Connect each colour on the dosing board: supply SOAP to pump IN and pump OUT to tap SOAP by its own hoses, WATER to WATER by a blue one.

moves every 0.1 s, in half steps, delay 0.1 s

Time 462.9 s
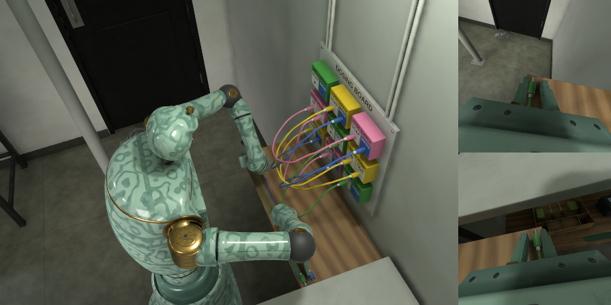C549 R529846401526560424405500468025e522764389 L483845546475560576595500531024e471764552

R501526498 L498526499
R498528499 L498528499
R498520499 L500520500
L500508500
R500500500
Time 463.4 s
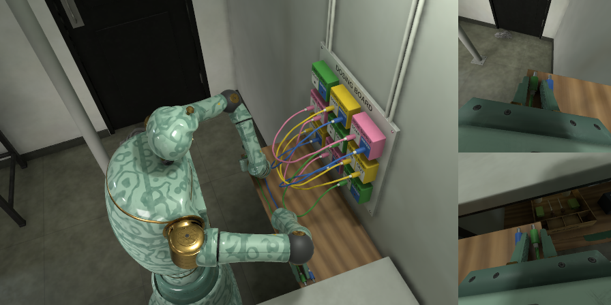C549 R529852400526560424405500468025e521768389 L483851546475560576595501531024e471769551

hold
R500500500502500501476 L498500499499500498476
hold
L498500499500500500500
hold
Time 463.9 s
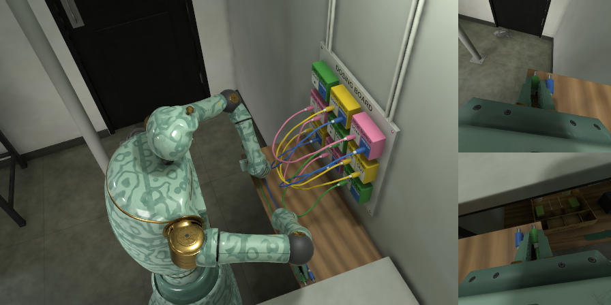C549 R529852400526561425405500468015e521768389 L483851546475561576595500531014e470769551

hold
hold
R498490501 L499490498
R497478503 L499478496
R489458509502496501500 L497464495500502500500
R479440515504492501500 L495456494501506498500
